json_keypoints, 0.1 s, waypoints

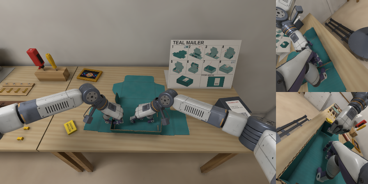R 489 -20 8, 1 3 -100, 2 100 3, 41, tips 12 11 113, 15 90 116, 6 44 74, -9 40 66, -21 39 60. L 464 120 43, 0 14 -99, 2 99 14, 0, tips 19 -34 107, 20 -48 104, 6 -46 63, -10 -43 56, -22 -41 51. Base. Head 0 48. Camera 125 1 652, 67 0 -74, 0 -100 0
{"right": {"points": [487.1, -23.7, 127.5, 488.2, -50.9, 6.7, 489.5, 10.2, 8.5], "thumb": [12.4, 10.7, 113.1], "index": [15.3, 90.1, 116.4], "middle": [6.2, 43.5, 74.4], "ring": [-9.5, 40.0, 65.6], "little": [-21.4, 39.5, 59.7]}, "left": {"points": [462.9, 103.1, 161.3, 463.7, 130.0, 43.9, 463.3, 110.3, 41.1], "thumb": [18.8, -33.7, 107.1], "index": [20.1, -47.9, 104.2], "middle": [6.3, -46.5, 62.9], "ring": [-9.8, -43.3, 56.1], "little": [-21.7, -41.4, 50.9]}, "base": [0.0, 0.0, 0.000], "head": [0.002, 0.838]}

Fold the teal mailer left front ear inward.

{"right": {"points": [485.5, -23.4, 114.6, 485.1, -53.1, -5.4, 486.6, 6.1, -5.5], "thumb": [16.7, 9.4, 114.2], "index": [16.4, 83.2, 118.5], "middle": [5.5, 43.5, 74.5], "ring": [-9.5, 40.9, 64.6], "little": [-21.1, 39.7, 59.9]}, "left": {"points": [469.8, 102.5, 150.1, 470.3, 129.3, 32.7, 470.0, 109.5, 29.9], "thumb": [19.2, -52.7, 95.2], "index": [22.6, -37.3, 97.8], "middle": [6.4, -45.5, 62.4], "ring": [-9.9, -43.2, 55.7], "little": [-21.3, -41.3, 51.5]}, "base": [0.0, 0.3, 0.000], "head": [0.008, 0.837]}
